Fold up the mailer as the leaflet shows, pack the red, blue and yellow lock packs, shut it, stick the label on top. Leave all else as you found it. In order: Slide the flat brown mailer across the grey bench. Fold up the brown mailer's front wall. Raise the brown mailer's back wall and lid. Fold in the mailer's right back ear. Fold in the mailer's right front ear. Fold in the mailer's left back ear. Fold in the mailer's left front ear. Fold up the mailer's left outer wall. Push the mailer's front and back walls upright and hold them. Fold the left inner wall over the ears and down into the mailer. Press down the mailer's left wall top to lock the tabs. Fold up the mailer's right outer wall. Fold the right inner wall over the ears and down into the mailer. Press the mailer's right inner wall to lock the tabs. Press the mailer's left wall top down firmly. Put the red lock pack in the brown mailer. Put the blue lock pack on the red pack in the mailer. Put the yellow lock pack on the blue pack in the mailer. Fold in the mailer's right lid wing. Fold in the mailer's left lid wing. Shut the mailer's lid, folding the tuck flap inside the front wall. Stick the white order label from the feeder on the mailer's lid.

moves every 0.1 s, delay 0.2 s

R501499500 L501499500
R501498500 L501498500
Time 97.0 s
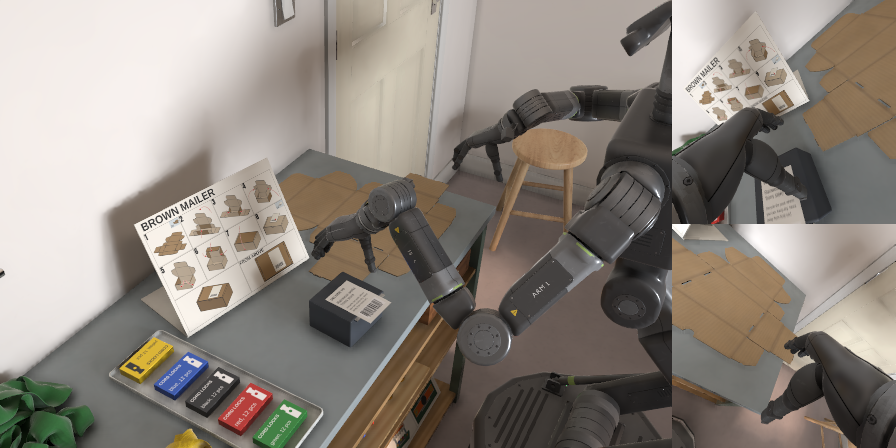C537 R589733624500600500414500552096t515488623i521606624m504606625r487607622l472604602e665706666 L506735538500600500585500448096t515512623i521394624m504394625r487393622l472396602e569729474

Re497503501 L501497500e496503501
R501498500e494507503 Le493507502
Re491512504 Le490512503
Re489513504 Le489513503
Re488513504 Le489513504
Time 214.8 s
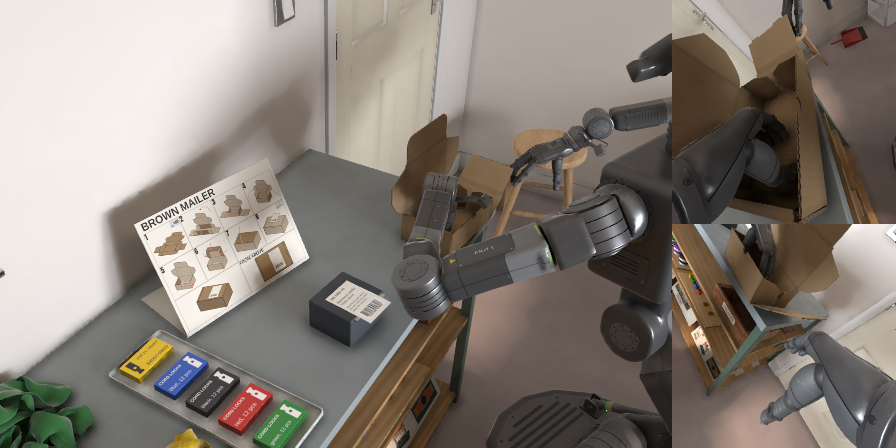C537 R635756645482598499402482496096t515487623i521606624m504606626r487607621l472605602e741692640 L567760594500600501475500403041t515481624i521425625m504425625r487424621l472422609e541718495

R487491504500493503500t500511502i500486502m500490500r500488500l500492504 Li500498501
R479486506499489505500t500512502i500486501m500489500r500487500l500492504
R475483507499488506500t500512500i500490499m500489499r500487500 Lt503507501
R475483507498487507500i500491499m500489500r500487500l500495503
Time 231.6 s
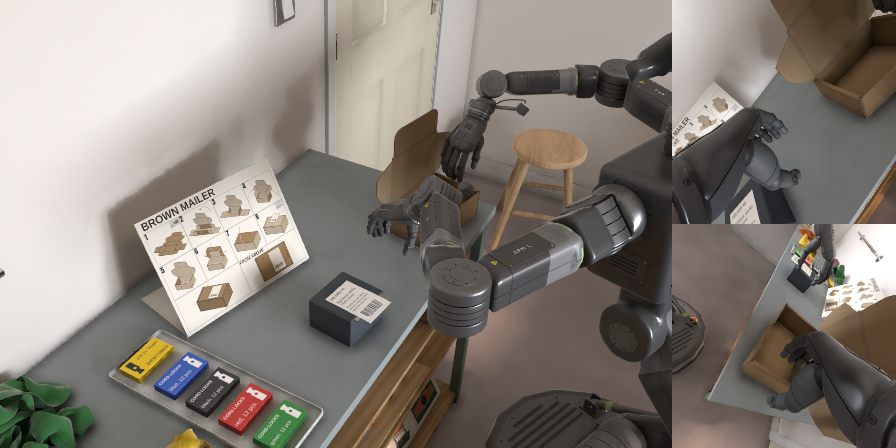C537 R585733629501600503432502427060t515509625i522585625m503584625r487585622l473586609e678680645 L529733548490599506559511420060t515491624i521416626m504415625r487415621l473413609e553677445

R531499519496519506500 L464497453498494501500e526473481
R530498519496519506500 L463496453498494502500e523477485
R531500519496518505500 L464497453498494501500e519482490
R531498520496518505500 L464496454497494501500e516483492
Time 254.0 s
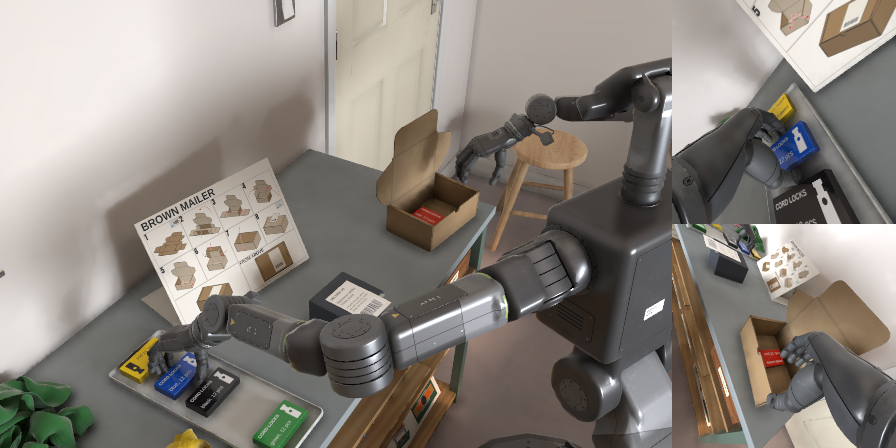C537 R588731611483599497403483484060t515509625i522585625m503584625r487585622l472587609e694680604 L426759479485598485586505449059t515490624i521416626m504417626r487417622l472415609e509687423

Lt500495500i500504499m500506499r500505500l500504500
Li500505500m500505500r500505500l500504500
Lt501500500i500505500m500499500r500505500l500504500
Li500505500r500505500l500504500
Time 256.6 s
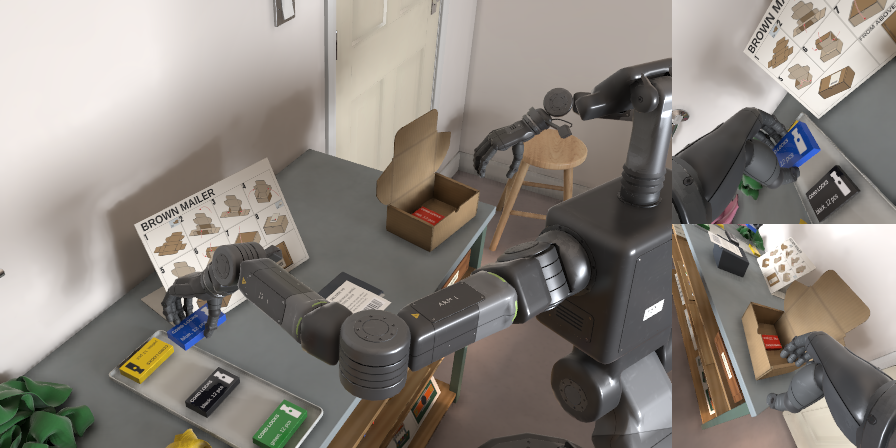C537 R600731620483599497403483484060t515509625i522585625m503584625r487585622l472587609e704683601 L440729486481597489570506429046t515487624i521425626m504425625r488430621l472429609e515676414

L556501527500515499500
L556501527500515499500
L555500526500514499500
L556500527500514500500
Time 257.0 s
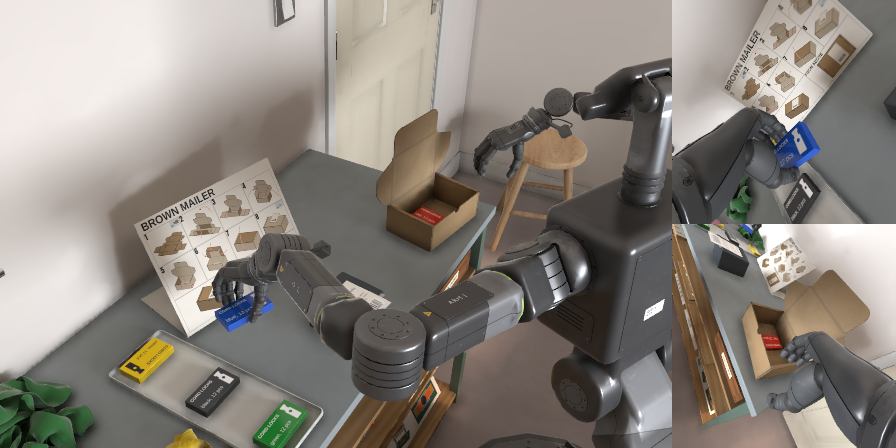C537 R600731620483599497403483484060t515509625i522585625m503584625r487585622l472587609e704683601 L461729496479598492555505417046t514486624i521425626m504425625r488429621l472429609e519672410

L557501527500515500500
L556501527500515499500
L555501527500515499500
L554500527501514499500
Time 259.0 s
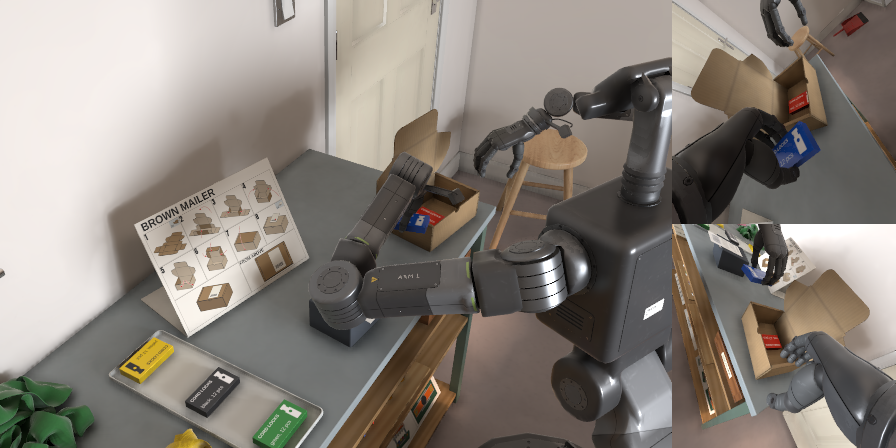C537 R600731620483599497403483484060t515509625i522585625m503584625r487585622l472587609e704683601 L544731576483598512461505408046t514486624i521425626m504425625r488429621l472429609e504708484

L529500552501514500500
L528500551501514500500
L528499551501515500500e528493548
L526499548501513500500e529491544
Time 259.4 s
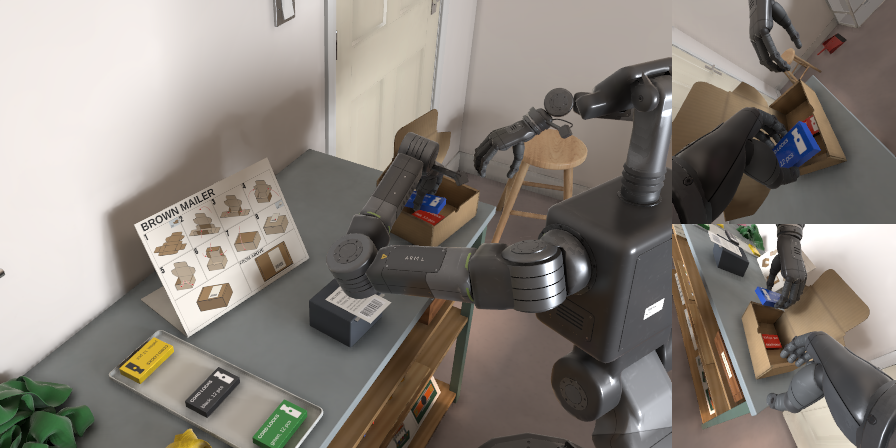C537 R600731620483599497403483484060t515509625i522585625m503584625r487585622l472587609e704683601 L556732599486598515442504418046t514486624i521425626m504425625r488429621l472429609e513708504

L518499532502509500500
hold
Lt500476496r499500500
hold
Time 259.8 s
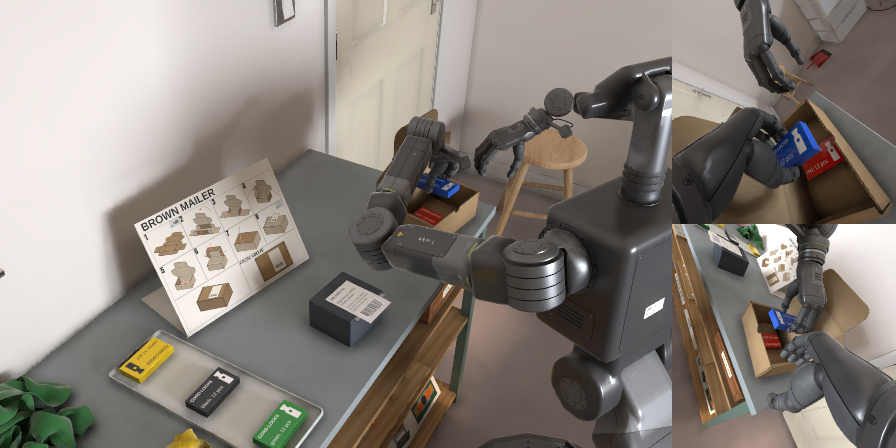C537 R600732620483599497403483484060t515509625i522585625m503584625r487585622l472587609e704683601 L563732610488598517434505425046t514486624i521425626m504425625r488429621l472429609e521706516

hold
hold
hold
R500498498 L498499498
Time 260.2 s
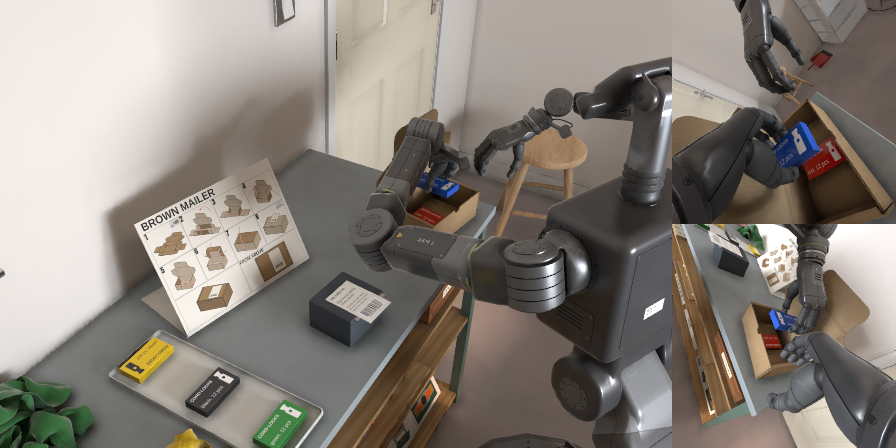C537 R600731620483599497403483484060t515509625i522585625m503584625r487585622l472587609e704683601 L562732610488598518434506425046t513486624i521425626m504425625r487429621l472429609e521706516

hold
L498499498
hold
hold
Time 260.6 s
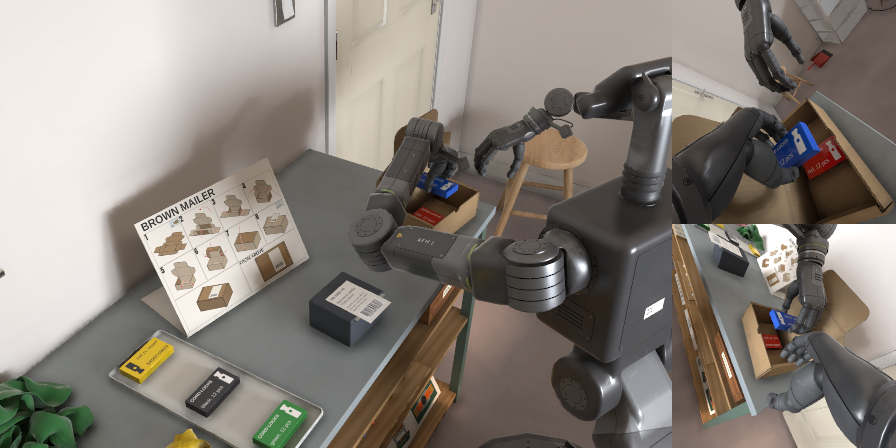C537 R600731620483599497403483484060t515509625i522585625m503584625r487585622l472587609e704683601 L562732610488598518434506425046t513486624i521425626m504425625r487429621l472429609e521706515

L500519499
L499538498
L499546497499500500500
L499536498
L500532499
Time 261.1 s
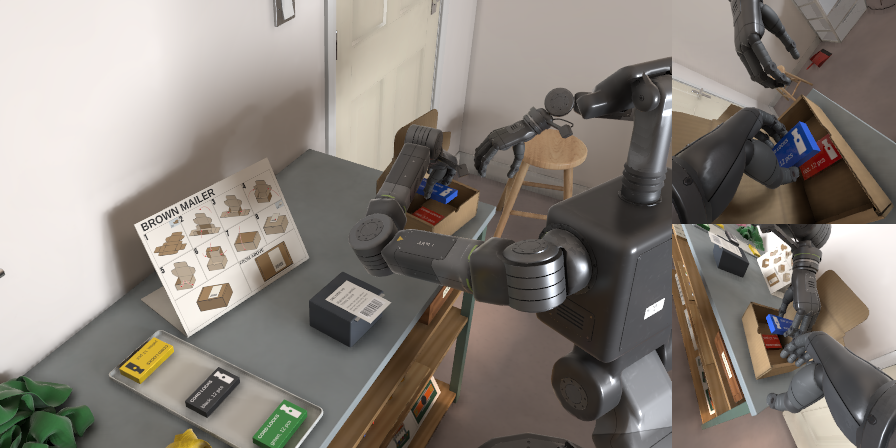C537 R600731620483599497403483484060t515509625i522585625m503584625r487585622l472587609e704683601 L562742609488598518434505425046t513486624i521425626m504425625r487429621l472429609e522712514

L500529499t502477496m500509497
L500519498
L500507498
Lr500499501
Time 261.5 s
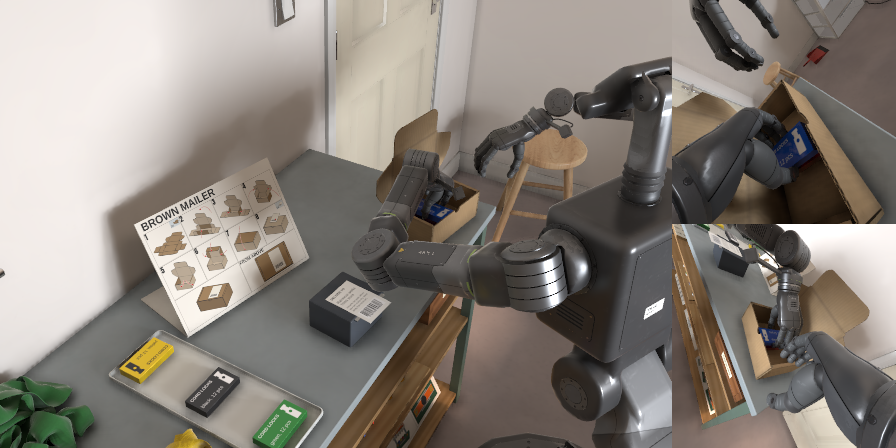C537 R600731620483599497403483484060t515509625i522585625m503584625r487585622l472587609e704683601 L562754609488598517434505425046t514486624i521425626m504425625r487429621l472429609e523717512

hold
hold
Lt501488499i500506499m500504499
Lt499500500i500501500m500501500r500501500
Lt500501500i500499500m500499500r500499500l500499500
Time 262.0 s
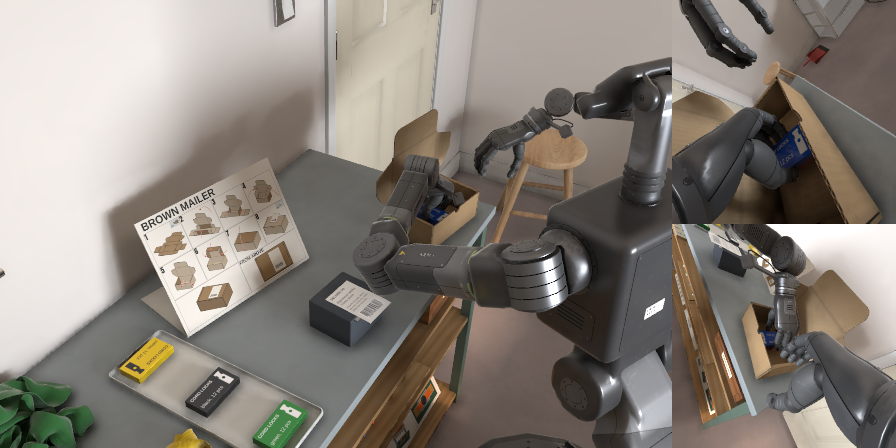C537 R600731620483599497403483484060t515509625i522585625m503584625r487585622l472587609e704683601 L562755609488598518434505425047t514487624i521425626m504425625r487429621l472429609e523718512

Lt500501500i500498500m500498500r500498500l500498500
Lt500501500i500498500m500498500r500496500l500497500
Lt500502500i500497500m500497500r500496501l500496500
Lt500506500i500492500m500493500r500486501l500489500
Lt501503500i500493500r501487501l500488500
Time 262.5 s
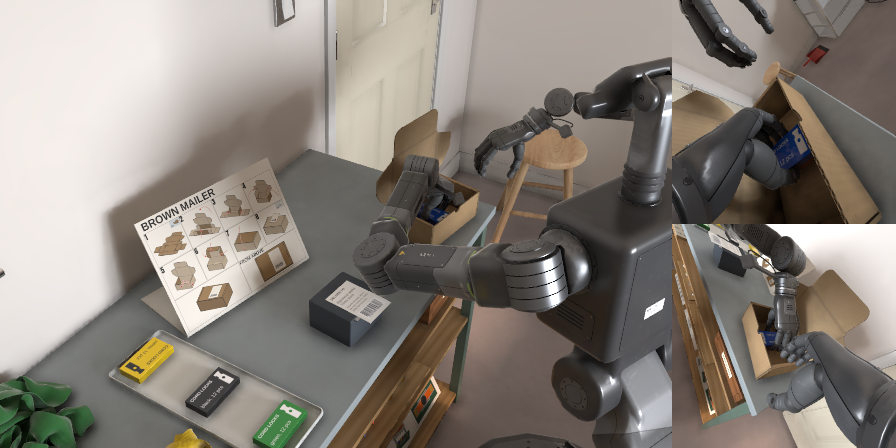C537 R600731620483599497403483484060t515509625i522585625m503584625r487585622l472587609e704683601 L562755609488598518434505425054t514490624i521421626m504421626r486425621l472425609e523718512

L500498499t501500500r501490500
Lr501498500l500496500
Lr500501500
hold
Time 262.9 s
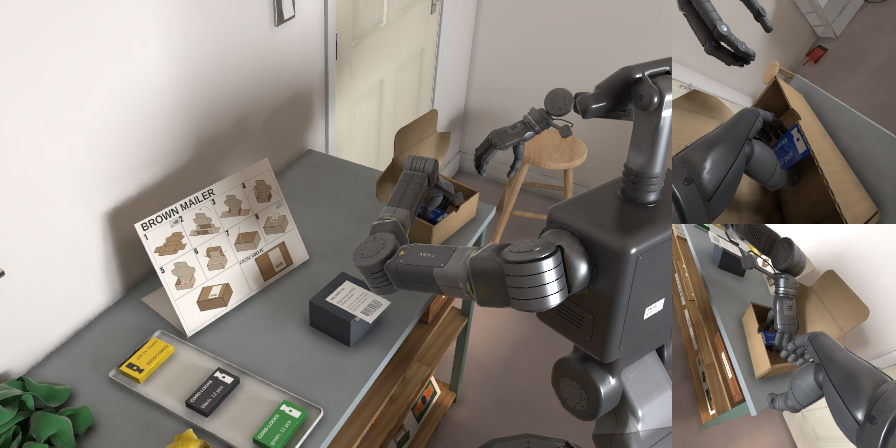C537 R600731620483599497403483484060t515509625i522585625m503584625r487585622l472587609e704683601 L562755609488598517434505425061t515491624i521415626m504416626r487414621l472413610e523718512

L500496499
L500494499
L500481499
L500462499
L496447494500498500500e489474503
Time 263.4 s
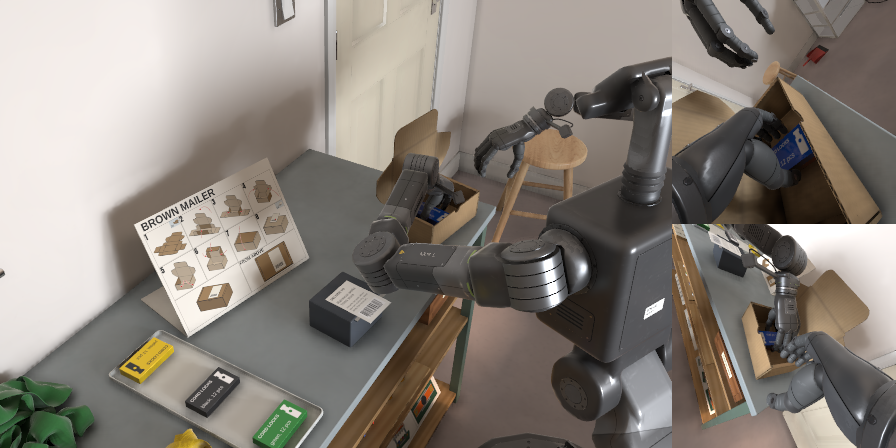C537 R600731620483599497403483484060t515509625i522585625m503584625r487585622l472587609e704683601 L562751609488598517434505425061t515491624i521415626m504416626r487414621l472413610e523717512

L491447486500496500500e484474496
L482458473500493500500
L474475462500490500500
L467489454500487500500
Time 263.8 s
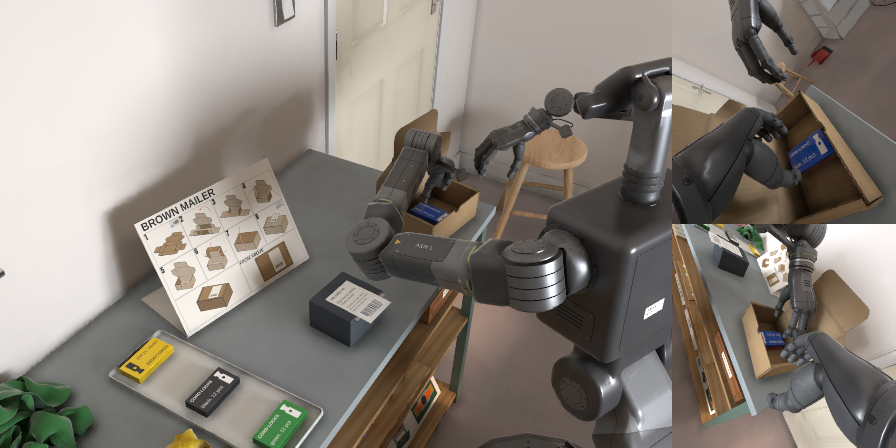C537 R600731620483599497403483484060t515509625i522585625m503584625r487585622l472587609e704683601 L557733603486598517439505421061t515491624i521415626m504416626r487414621l472413610e517708511

L465496451500486500500
L466498450499486500500
L466498451499486500500
L466499451499486500500
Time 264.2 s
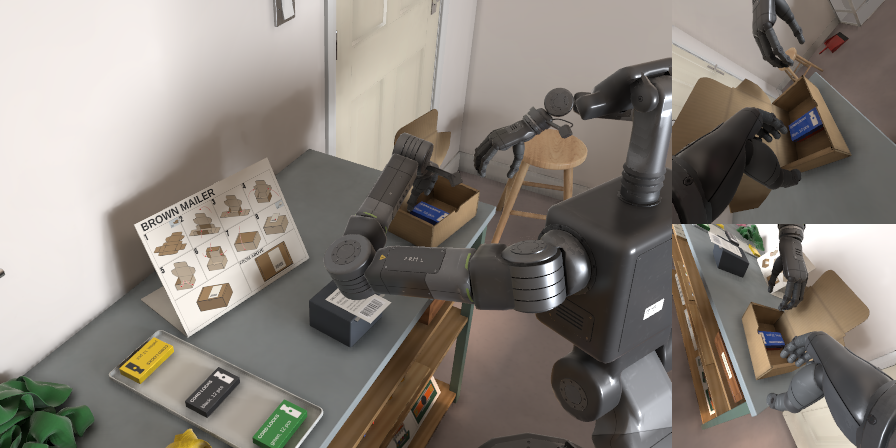C537 R600731620483599497403483484060t515509625i522585625m503584625r487585622l472587609e704683601 L546731587484598515453505412061t515491624i521415626m504416626r487414621l472413610e507708493

L466499451500487500500
L466499451500487500500e489490443
L466498451500486500500e492486443
L466497451499486500500
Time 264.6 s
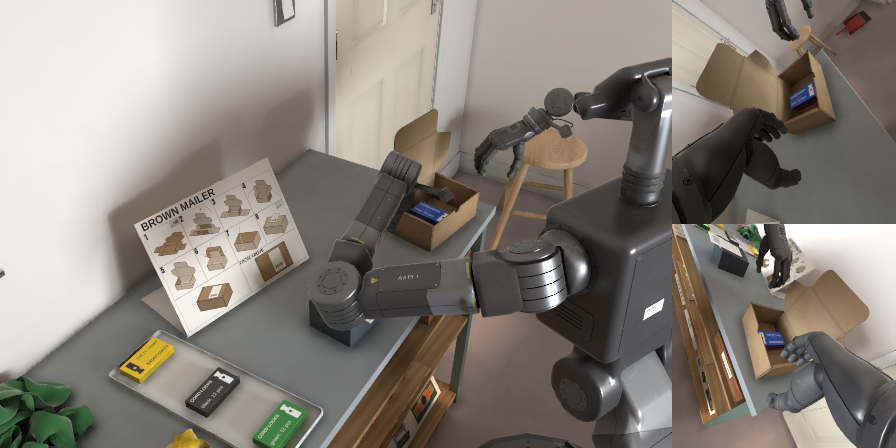C537 R600731620483599497403483484060t515509625i522585625m503584625r487585622l472587609e704683601 L532731568482598512469506405061t515491624i521415626m504416626r487414621l472413610e501706471

L467499451499486500500
L466498452499486500500
L466498453500486500500
L464498454500486500500
